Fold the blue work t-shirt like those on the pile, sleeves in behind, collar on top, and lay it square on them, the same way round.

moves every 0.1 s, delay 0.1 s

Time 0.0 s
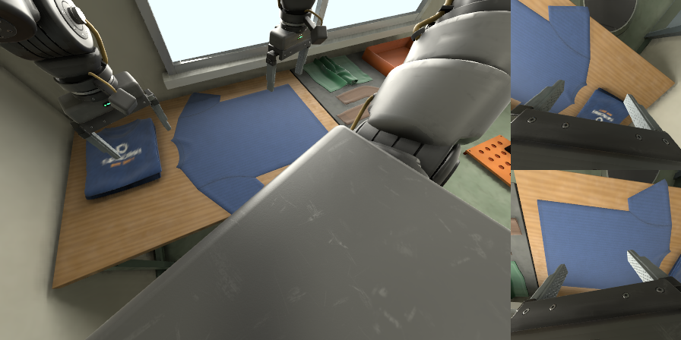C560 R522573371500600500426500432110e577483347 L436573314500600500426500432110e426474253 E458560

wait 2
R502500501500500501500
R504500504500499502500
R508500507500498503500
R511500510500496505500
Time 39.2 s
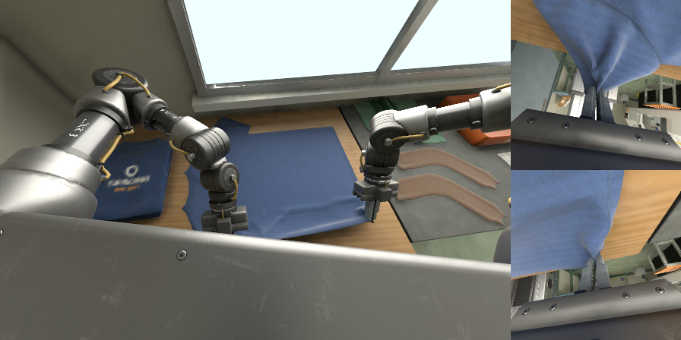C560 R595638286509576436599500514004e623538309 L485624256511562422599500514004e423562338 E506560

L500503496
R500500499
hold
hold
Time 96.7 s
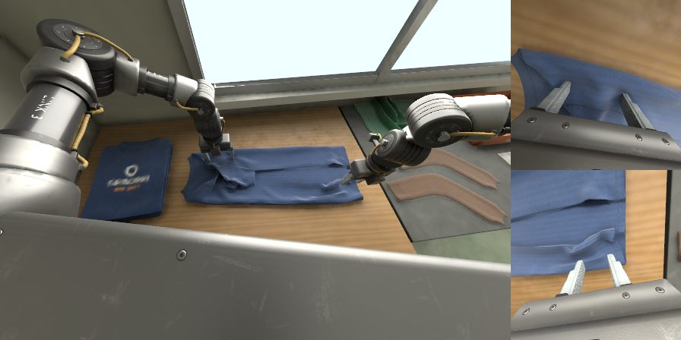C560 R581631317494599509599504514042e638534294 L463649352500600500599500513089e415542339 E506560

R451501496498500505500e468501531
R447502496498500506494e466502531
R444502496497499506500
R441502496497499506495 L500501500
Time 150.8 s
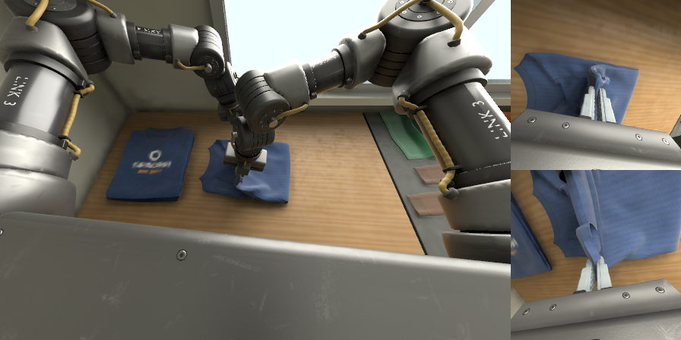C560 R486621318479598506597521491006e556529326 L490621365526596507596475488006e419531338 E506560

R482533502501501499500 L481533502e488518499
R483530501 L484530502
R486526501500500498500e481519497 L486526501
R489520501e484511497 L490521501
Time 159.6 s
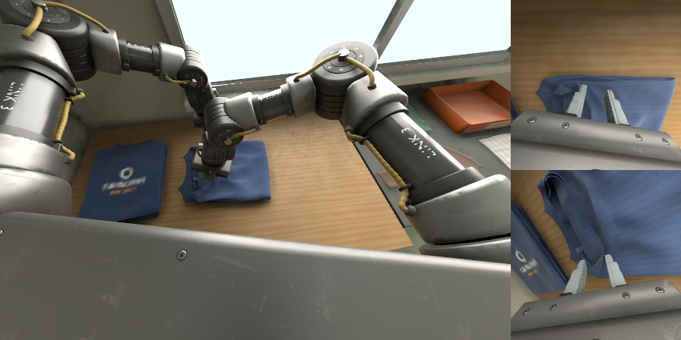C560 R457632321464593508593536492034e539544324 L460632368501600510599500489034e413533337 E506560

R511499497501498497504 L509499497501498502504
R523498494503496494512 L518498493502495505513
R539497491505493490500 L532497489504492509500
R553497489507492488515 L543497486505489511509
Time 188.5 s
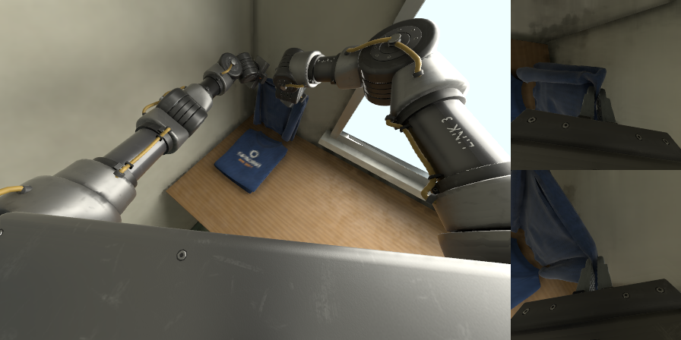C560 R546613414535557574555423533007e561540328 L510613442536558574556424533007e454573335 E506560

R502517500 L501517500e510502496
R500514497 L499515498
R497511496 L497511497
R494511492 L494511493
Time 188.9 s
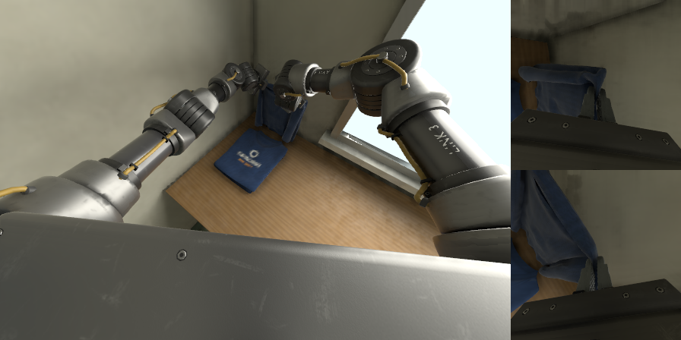C560 R547620414536556575555423531007e561546328 L511620442536556574555423531007e458573333 E506560

R492508490 L492508490
R488506486 L488506486
R484506481499500500500 L485505481499499500500
R483504478 L483504478
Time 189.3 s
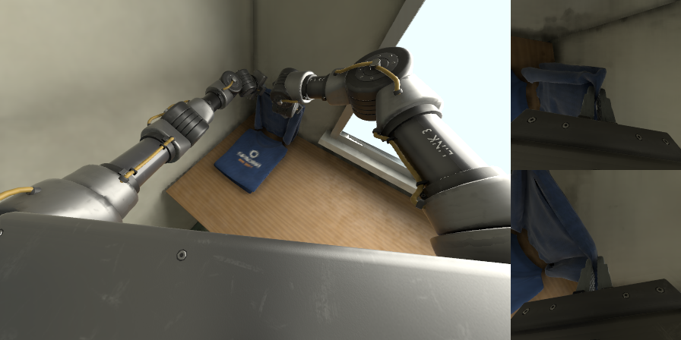C560 R544624411536556575555423531007e559548328 L508624439536556574555423532007e451582332 E506560

R484503479499500501500 L484503479499500501500
R488502483499500501500 L487503483
R492502489 L491501489
R496502494499500500500 L496501494
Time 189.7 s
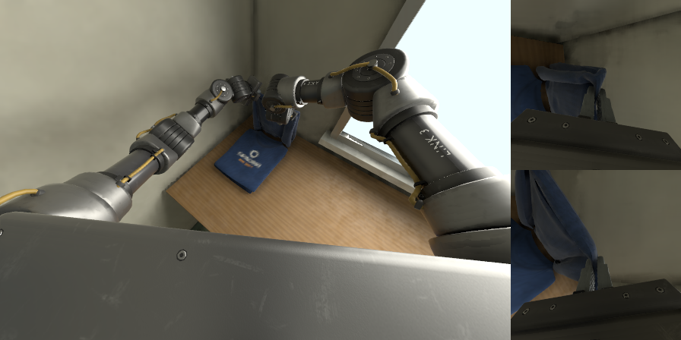C560 R539626403535557574556424532007e558549328 L502626432535558574556424533007e439592328 E506560

hold
L500500499
hold
hold
L500499500
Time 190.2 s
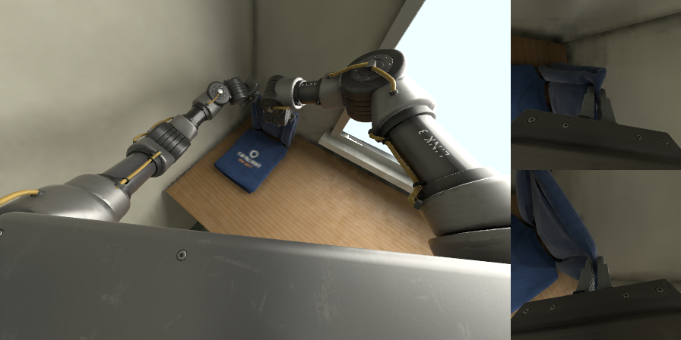C560 R537626402535558574556424533007e557549328 L501626430535558574556424533007e437593327 E506560

R500499500
hold
L500499500
hold
L500499500
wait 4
R498501496 L497501496500499500500
R494503492 L494502492
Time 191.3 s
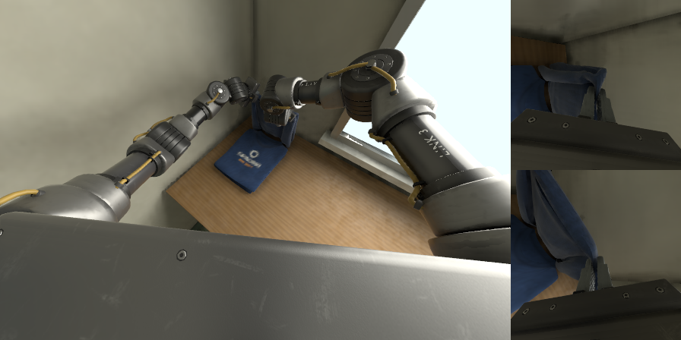C560 R537626402535558574556424533007e557549328 L501626430535558574556424533007e437593327 E506560

R488506485500499500500 L488505485499499501500
R484507480499499501500 L484507481
R481509475 L481511476499500501500
R480511474499500501500 L480512474499500501500
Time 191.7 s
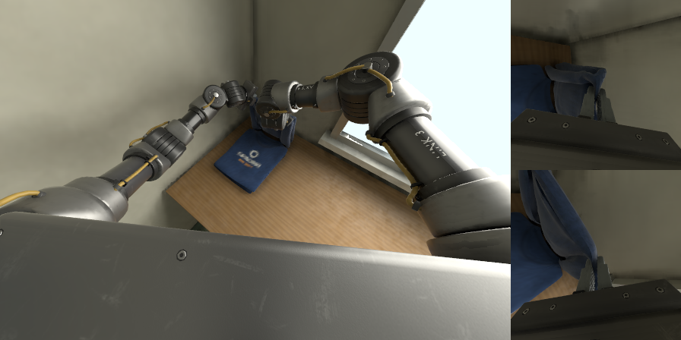C560 R533628397534559574556425534007e556550328 L497628425534559573556425534007e431597325 E506560

R480513474498500501500 L480512474498500501500
R481513476 L481513476
R483513478 L483514479499499501500
R485515480499500501500 L485515481499499501500
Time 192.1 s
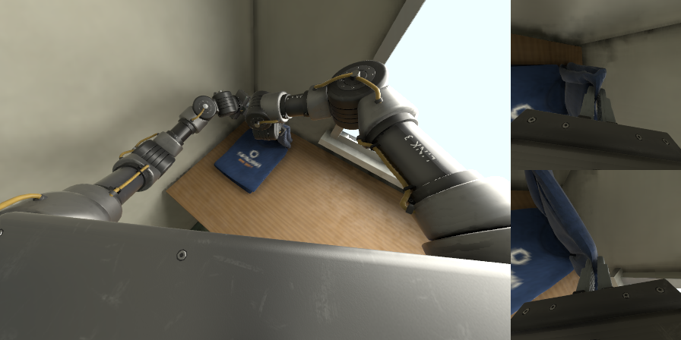C560 R526633388533561573557426536007e551554327 L490632416533561572557426536007e422604319 E506560

R486516482498499501500 L486516482498499501500
R487517483498499501500 L487517482498500501500
R487519483 L487519483
R487518483499500501500 L487518484499499501500
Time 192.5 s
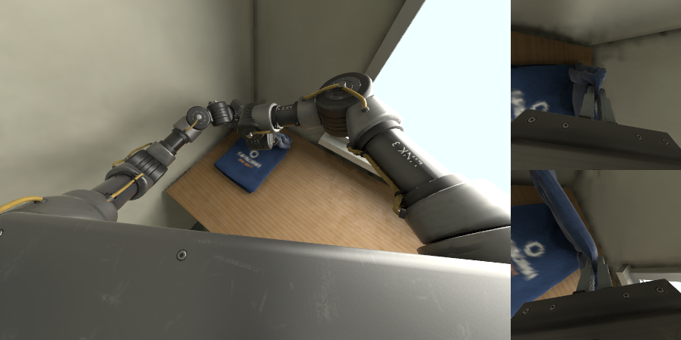C560 R521639380531563571558428538007e547559325 L484639409531563571558428538007e416608313 E506560

R487519483498500501500 L487519483498499501500
R487519483498499501500 L487519483498499502500
R488521483498499502500 L487520483498499502500
R489519484498499502500 L488520484
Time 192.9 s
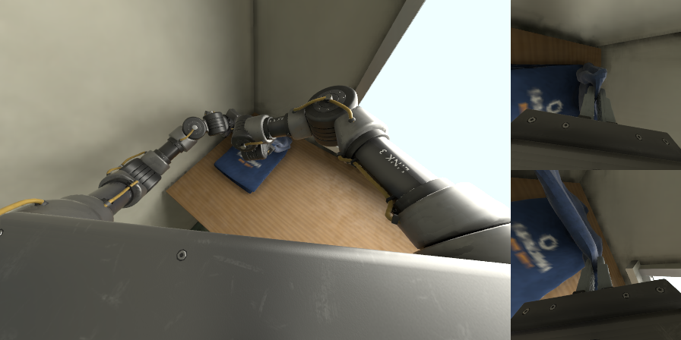C560 R515646374530564570559429540007e542564323 L480646402530564570559429540007e411612308 E506560

R490516487 L490516487499500501500
R492511490 L493512491499500501500
R496506494 L496506496
R499502498 L499503498
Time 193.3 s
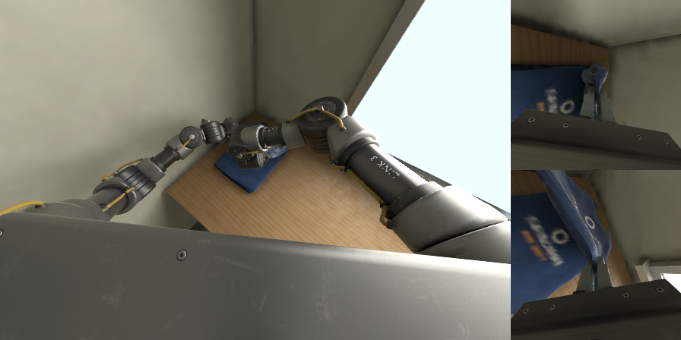C560 R511653369528566569559431541007e539569321 L475653397528566570560431541007e407614304 E506560

hold
hold
hold
hold
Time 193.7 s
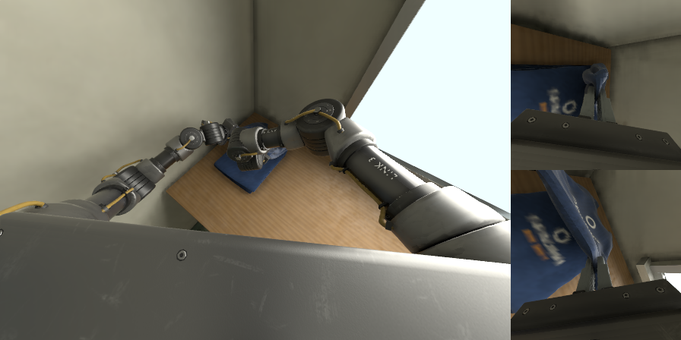C560 R511654368528566569559431541007e539570321 L475653397528566569560431542007e406614303 E506560

hold
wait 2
R499501498 L498501497
R496504495499500501500 L496504494499499500500
R492508490 L492508490
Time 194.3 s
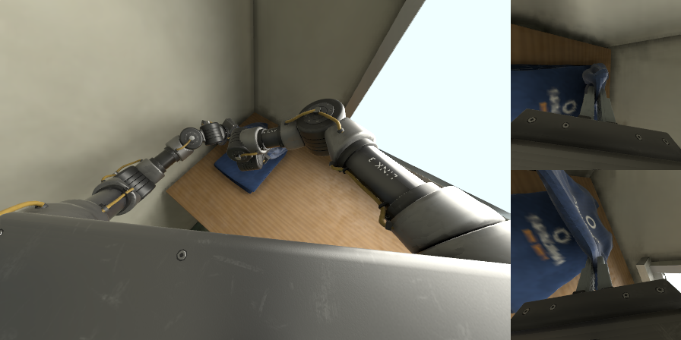C560 R511654368528566569559431541007e539570321 L475653397528566569560431541007e406614303 E506560

R489511486499499501500 L490510487499499501500
R488513483499499501500 L488513485499500501500
R488514483499499501500 L487515483499500501500
R488515484498499501500 L487515484499500501500
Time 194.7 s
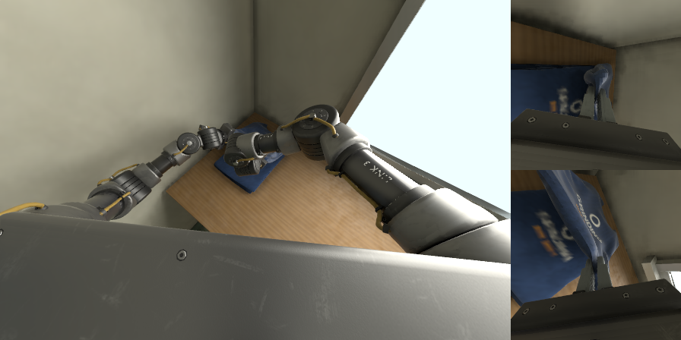C560 R508657364527568569560433543007e537573319 L471657392527568569560433543007e403615300 E506560

R488515485 L488515485498499501500
R490515487498500501500 L490515488
R491515489499500501500e496516492 L492515489499499501500
R493516490e501518493 L492515490
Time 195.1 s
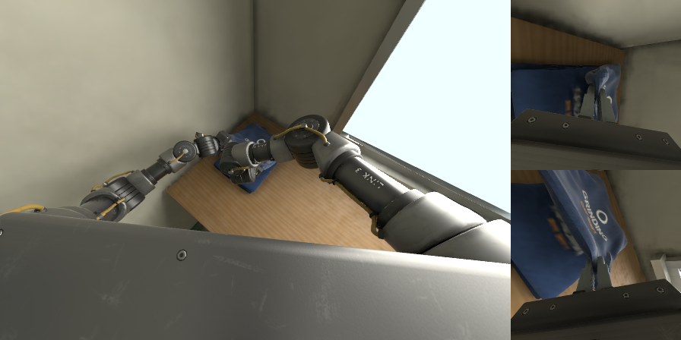C560 R503663358526569567561434545007e533577316 L467663387526569567560434545007e399617295 E506560

R493516490499499501500e503521492 L493515491499500501500
R494516491e504519492 L493517490499500501500
R494516491e504519492 L494516491499499501500
R494516492499500501500e503519491 L494516492499499501500
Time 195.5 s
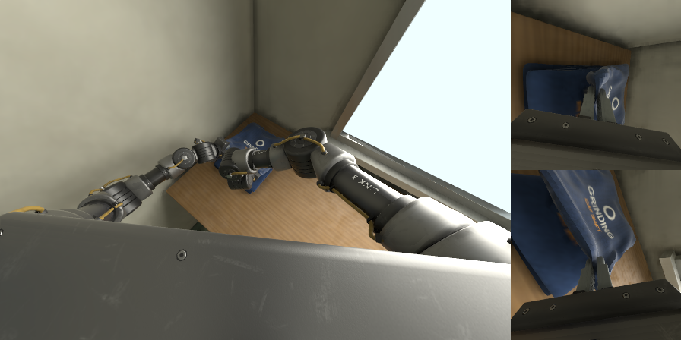C560 R500669355524570567561435546007e533585313 L464669383525570567561435546007e397618292 E506560

R494515492e504518492 L495515493
R495514493e505517492 L495514493
R496514493e504516492 L495514493
R495514493e504515492 L495514493
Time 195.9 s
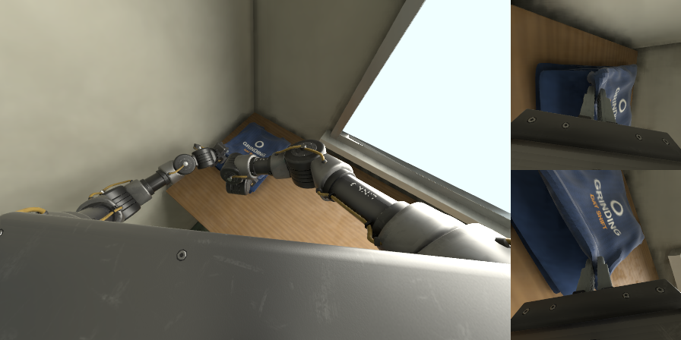C560 R498675352524571566561436546007e534592310 L462675380524571566561436547007e397619289 E506560

R495514494500499501500e504513492 L495515494499500501500
R496513494e503511493 L495513494
R497512495e502509494 L496511495
R498509496e502508495 L497509496
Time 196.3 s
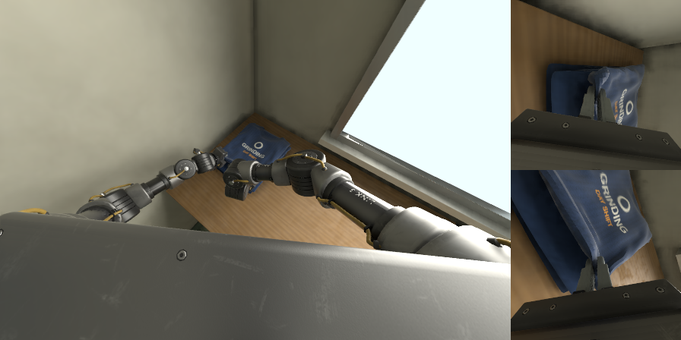C560 R497680350523571566562437547007e535597307 L460680378523572566562437547007e396620287 E506560

R498506497499500500500e502506497 L498506498
hold
L500501499
hold
